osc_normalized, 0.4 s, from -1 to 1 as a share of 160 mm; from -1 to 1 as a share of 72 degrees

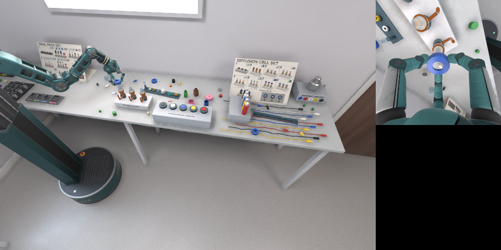R 539 200 197, 0 0 -100, -99 -11 0, 42, tips 0 -30 152, 25 15 152, -25 15 152. Base. Camera 866 -908 986, 9 61 -79, 98 -18 -3

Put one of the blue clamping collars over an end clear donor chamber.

[0.000, -0.003, -0.188, -0.002, 0.001, 0.085, 0.63, 0.000, 0.000, 0.000, 0.000, 0.000, 0.000, 0.000, 0.000, 0.000, 0.000, 0.000, 0.000]
